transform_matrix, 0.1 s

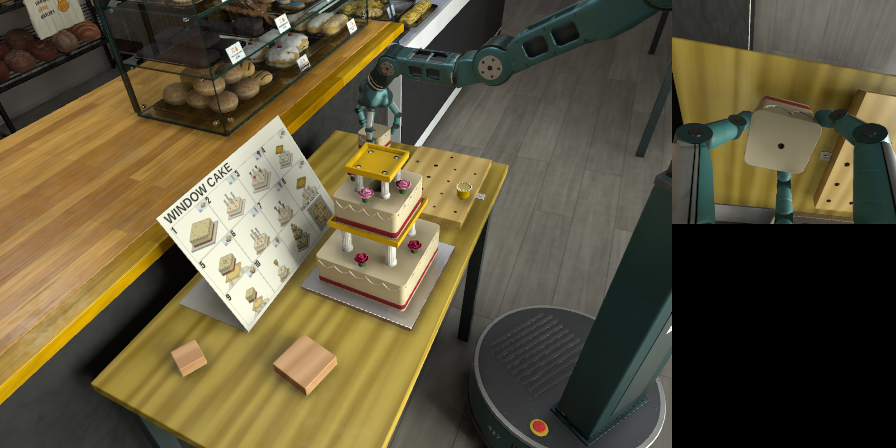R 635 246 55, 0 0 -100, -98 -20 0, 79, tips 0 -47 152, 42 24 153, -41 24 152. Base. Camera -416 917 782, 68 -33 -65, -49 -87 -7
matrix: 0.201 -0.979 0.002 0.635 -0.979 -0.201 0.000 0.246 0.000 -0.002 -1.000 0.055; gripper: 0.079; thumb: 0.000 -0.047 0.152; index: 0.042 0.024 0.153; middle: -0.041 0.024 0.152
base: 0.000 0.000 0.000

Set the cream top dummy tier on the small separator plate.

matrix: 0.202 -0.979 0.001 0.635 -0.979 -0.202 0.000 0.246 0.000 -0.001 -1.000 0.082; gripper: 0.064; thumb: 0.000 -0.034 0.150; index: 0.024 0.014 0.149; middle: -0.024 0.014 0.149
